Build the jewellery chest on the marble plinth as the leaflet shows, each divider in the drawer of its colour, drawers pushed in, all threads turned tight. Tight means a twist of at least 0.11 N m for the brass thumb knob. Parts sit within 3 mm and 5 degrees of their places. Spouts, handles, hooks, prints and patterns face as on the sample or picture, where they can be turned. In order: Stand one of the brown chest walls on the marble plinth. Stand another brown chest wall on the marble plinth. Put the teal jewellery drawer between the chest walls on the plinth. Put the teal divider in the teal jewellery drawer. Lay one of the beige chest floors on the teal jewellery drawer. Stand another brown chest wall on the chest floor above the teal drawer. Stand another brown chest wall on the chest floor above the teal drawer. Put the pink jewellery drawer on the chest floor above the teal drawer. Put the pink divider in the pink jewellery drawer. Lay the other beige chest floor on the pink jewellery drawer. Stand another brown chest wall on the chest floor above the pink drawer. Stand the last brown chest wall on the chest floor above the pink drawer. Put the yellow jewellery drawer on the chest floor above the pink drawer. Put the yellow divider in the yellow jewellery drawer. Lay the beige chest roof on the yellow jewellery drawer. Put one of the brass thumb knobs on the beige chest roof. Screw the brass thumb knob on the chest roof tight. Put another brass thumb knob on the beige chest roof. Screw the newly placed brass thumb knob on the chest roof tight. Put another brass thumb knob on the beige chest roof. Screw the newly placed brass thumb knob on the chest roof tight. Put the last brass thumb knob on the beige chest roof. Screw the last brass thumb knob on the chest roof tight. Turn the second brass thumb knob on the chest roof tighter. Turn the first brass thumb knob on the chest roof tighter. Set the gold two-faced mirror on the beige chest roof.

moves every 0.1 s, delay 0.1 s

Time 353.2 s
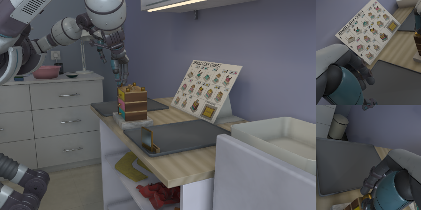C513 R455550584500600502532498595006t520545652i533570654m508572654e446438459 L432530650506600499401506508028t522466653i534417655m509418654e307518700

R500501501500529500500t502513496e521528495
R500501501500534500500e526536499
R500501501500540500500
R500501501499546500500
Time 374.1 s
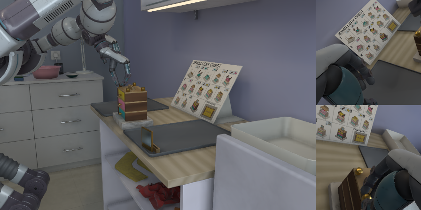C513 R455551585502600497592497462007t520544653i533571654m509571653e454447498 L432530650506600500400506508028t522466653i534417655m509418654e307518700

R501500502498543501500e511528524
R501500501498532501500m500495498e515532512
R501500500499522501500t504515495e513527506
R501500500499513501500
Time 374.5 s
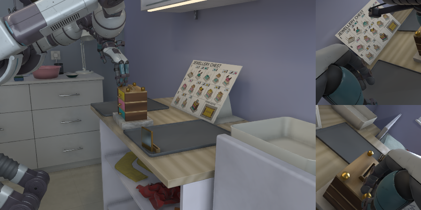C513 R455551585499600496553497415007t520545652i534572654m509572654e459458507 L432530650506600500400506508028t522466653i534417655m509418654e307518700

R500500500499506501500t504514495
hold
Rt504513496i499493498
hold
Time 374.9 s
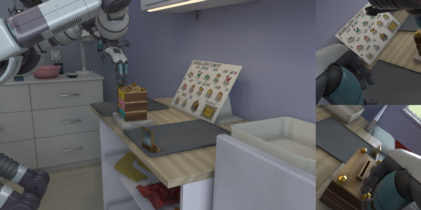C513 R455551585498600495543496410007t520545652i533572654m509572654e460461508 L432530650506600500400506508028t522466653i534417655m509418654e307518700

R500500500500499500500t502508498i499496499m500497499
R500500500500498500500t500501500i499500500m500499500
R500499500500496500500t500500499i500501500m500501500
R500499501500494501500t500500499i500501500m500501500e496492499
